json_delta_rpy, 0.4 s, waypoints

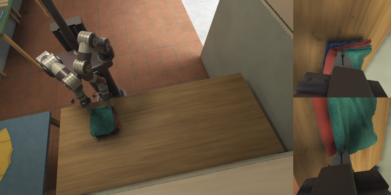R 329 -85 889, 59 8 -81, 81 1 59, 8. L 336 75 884, 59 -5 -80, 81 1 59, 7. Base. Camera 940 301 2073, -44 7 -90, 30 95 -7

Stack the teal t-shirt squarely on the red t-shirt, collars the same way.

{"right": {"position": {"x": -4.1, "y": -0.3, "z": -1.3}, "rotation": {"roll": 0.0, "pitch": -0.2, "yaw": 0.1}, "grip": 0.04}, "left": {"position": {"x": -3.6, "y": -0.3, "z": -1.2}, "grip": 0.05}, "base": {"forward": 0.0, "left": -0.1, "turn_left": 0.0}}
